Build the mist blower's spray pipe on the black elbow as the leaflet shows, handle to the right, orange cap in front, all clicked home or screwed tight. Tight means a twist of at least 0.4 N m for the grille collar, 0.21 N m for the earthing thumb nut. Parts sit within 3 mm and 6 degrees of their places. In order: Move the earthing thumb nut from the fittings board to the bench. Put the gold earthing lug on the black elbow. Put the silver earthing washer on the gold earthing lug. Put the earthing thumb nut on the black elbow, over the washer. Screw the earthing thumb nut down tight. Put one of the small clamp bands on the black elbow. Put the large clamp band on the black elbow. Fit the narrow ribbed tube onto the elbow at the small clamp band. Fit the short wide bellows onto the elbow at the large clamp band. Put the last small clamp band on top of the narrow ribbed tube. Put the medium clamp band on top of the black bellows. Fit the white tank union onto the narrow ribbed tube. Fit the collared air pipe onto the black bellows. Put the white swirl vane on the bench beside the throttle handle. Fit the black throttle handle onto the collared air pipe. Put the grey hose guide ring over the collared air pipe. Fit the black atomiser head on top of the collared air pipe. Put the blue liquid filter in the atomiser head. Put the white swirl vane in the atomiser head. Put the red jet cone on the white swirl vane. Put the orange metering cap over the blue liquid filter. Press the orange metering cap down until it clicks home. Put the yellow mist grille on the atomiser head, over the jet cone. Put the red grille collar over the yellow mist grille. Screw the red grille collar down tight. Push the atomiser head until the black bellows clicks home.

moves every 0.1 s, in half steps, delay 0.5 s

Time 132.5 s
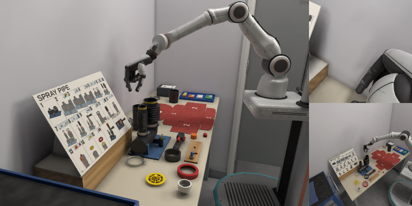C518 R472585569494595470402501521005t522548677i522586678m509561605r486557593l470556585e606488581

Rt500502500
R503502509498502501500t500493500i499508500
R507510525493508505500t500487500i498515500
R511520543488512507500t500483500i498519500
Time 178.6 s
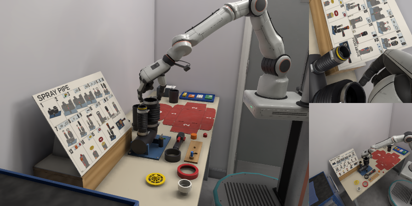C518 R494589536491595529405501467046t521519677i521609678m509564589r486560580l469559572e618480562

Rt500504500i500497500
Rt500499500i500501500r500499500
Rt500499500i500501500r500499500
Rt500498500i500501500
Rt500498500i500502500
Rt500495500i500507500m500499502r500500502l500499502
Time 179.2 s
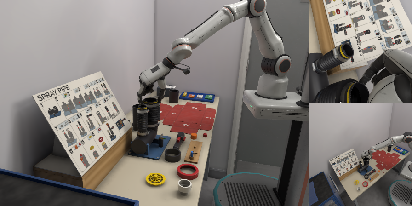C518 R494592535491595529405501467046t521519677i521609678m509564589r486560580l469559572e617481562

Rt500494500i500509500m500499508r500497504l500500504
Rt500496500m500499508r500498508l501497507
Rm500500509l501499504
R503494501m500499508r500500504l501498506
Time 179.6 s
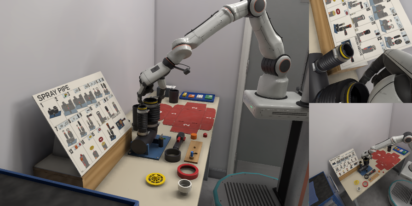C518 R494592535491595529405501467050t521517677i521612678m509564589r486559580l469559573e617481562

R503474501m500499507r500500503l501498504
R503452501t500501500r500500503l501498504
R503444501r500500503l500500502
R503452501r500500503l500500502
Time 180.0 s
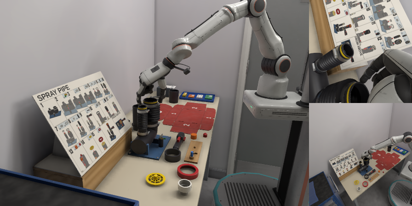C518 R494592535491595529405501467059t521511677i521620678m509563596r486557585l469558577e617481562

R501472502
R501488504
hold
hold
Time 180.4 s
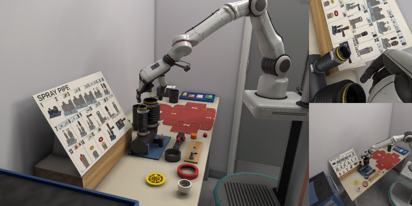C518 R494587535491595529406500467059t521511677i521621678m509562605r486557590l470555583e619479562

hold
Rt500497500i502505501m500500506
R503498501t500489501i505513501m499502529
Rt500479500i507517501m498531559
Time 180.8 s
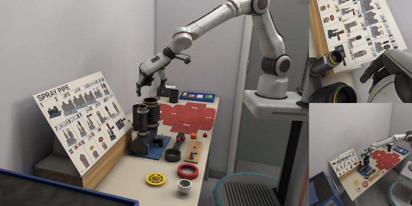C518 R494581535491595529405501467058t521512677i521621678m509562605r486557593l469555585e621478563

Rt501478498i509521498m499577562
Rt501485498i508514498m501573538
Rm502548511
Rm501521500
hold
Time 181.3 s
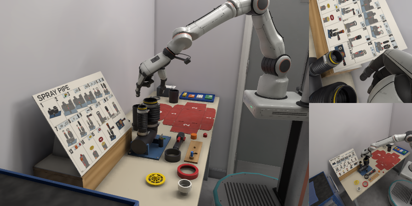C518 R494581536491595529405501467080t521499678i526634679m507567640r486557593l470555585e621478563

hold
R507484489500502500500t500506501i500499500m501500499
R511470472498506501500t500512501i500493500m501493499
R520464444496510499500t500516501i500490500m500489500
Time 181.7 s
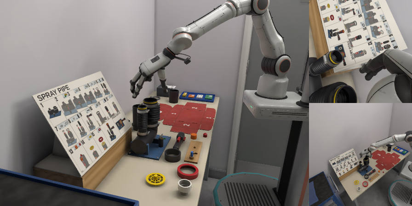C518 R494581535491595529405501467136t522485675i534647678m508644679r486557593l470555585e621478563

R528470419493514498500t499513500i500492499m500487500
R533480398492516496500t499513500i500491499m500487500
R536492393492518496500t500514500i500489500m500488500
R538514393491520499500t500515500i500488500m500488500
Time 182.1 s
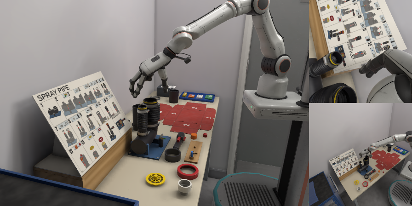C518 R495579534491595529405501469136t522489676i533644679m509648678r486557593l469555585e621478563

R537532397491520499500t500513500i500487500m500488500
R535548402491518499500t500510500i500488500m500488500
R533556403491518499500t500508500i500488500m500488500
R533558405491518499500t500501500i500490500m500489500
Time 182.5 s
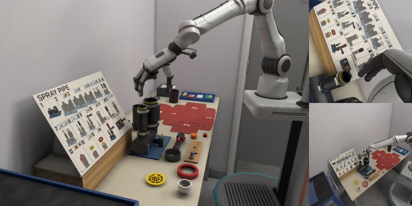C518 R500574515495597524402500479102t521507676i533631678m509631678r486557593l470555585e623478557

R533558405490518502500t500501500i500495500m500495500
R534558407490518502500t500497500i501500500m500501500
R534558407490518502500t501510499i500496499m500496499r500500499l501501498
R533558405490518502500t500501500i500498500m500498500r500500501l501500500
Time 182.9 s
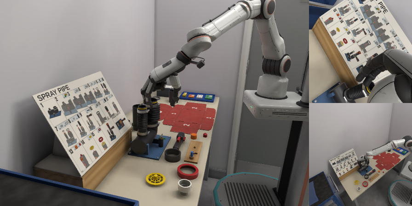C518 R508582492499598518400500494070t521523677i533614678m509615678r486557593l470555585e621483546

R533558405490518502500t500508499i499495499m500496499r499500500l500500499
R533560405490518502500t499498501i500501501m500500501r500500501l500500501
R534558407492516503500
R532554414492516503500
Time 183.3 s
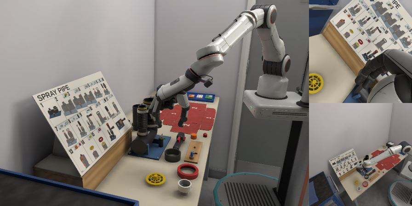C518 R514595470501599512400500509063t521524677i534608678m509609678r486557593l470555585e618493533

R526548427492514501500t500499500
R516542456494508500500
R508536480496502501500
R503520497
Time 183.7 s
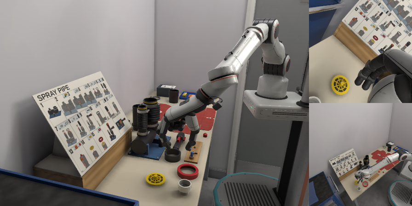C518 R521609448501600505403500523055t521529677i533605678m509606678r486557593l470556584e617508520

R503504501498500501500
hold
hold
R500516500500494500500
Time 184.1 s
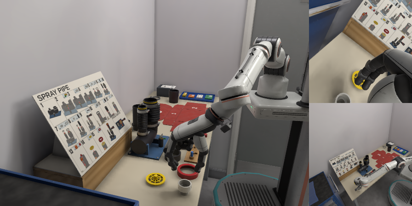C518 R525619434500600501405500532057t521527677i534606678m509606678r486557594l470556585e617526509

R499536496500488500500
R499548498500488500500
R499546498498490501500
R500540500
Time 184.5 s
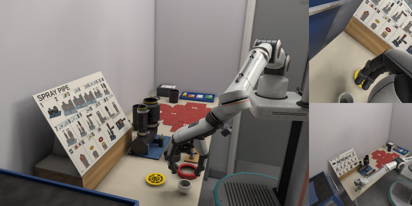C518 R526621434500600500405500532057t521527677i534606678m509606678r486557594l470556585e617527509

R503534501
R503518501
hold
hold
